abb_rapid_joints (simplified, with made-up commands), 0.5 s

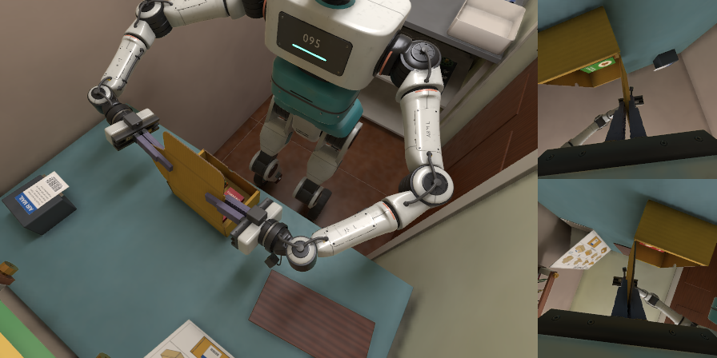R joints 68 53 -80 72 -18 63 71, 551 -149 174, 11 97 -20, -98 6 -21, 2. L joints 75 34 -88 66 -16 58 72, 557 0 177, -3 -98 -20, 97 -8 21, 8. Torso joints 336. Base. Camera 733 247 794, -42 -23 -88, -57 82 6
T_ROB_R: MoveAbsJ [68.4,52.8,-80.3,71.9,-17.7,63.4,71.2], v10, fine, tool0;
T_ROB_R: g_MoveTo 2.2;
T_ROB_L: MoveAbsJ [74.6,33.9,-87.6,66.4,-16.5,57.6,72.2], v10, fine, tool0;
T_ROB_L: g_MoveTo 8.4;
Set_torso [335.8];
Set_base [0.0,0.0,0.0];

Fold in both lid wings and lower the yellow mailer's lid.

T_ROB_R: MoveAbsJ [68.2,53.2,-80.1,72.0,-17.7,63.5,70.7], v10, fine, tool0;
T_ROB_R: g_MoveTo 36.2;
T_ROB_L: MoveAbsJ [74.4,34.0,-87.6,66.8,-16.4,57.1,72.3], v10, fine, tool0;
T_ROB_L: g_MoveTo 0.0;
Set_base [0.1,-0.1,0.0];
